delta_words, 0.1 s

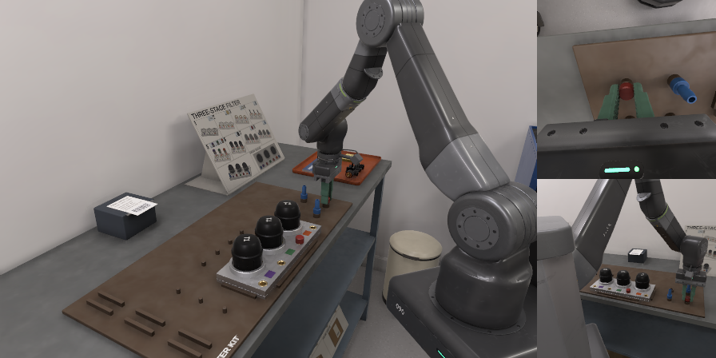R 178 503 1061, 0 100 0, -49 0 -87, 20. Base. Camera 543, 0 38 92, 100 0 0

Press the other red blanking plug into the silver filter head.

R left 2 up 34 near 10 tipaway 0 close 10 B500500500
